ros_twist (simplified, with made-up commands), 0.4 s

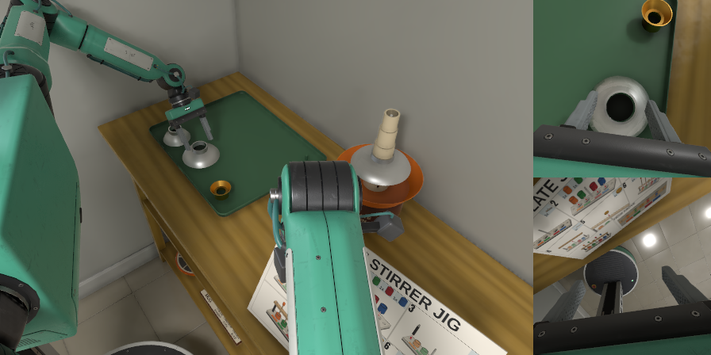R 460 -198 354, 0 0 -100, 0 -100 0, 110. L 395 542 64, 20 -51 -84, -94 -35 -1, 68. Camera 332 -462 878, 19 68 -71, 96 -29 -2

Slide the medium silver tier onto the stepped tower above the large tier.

right_twist: {linear: {x: 0.000, y: 0.000, z: 0.000}, angular: {x: 0.00, y: 0.00, z: 0.00}}
right_gripper: {position: 0.110}
left_twist: {linear: {x: -0.002, y: 0.000, z: -0.026}, angular: {x: 0.01, y: -0.01, z: 0.00}}
left_gripper: {position: 0.065}
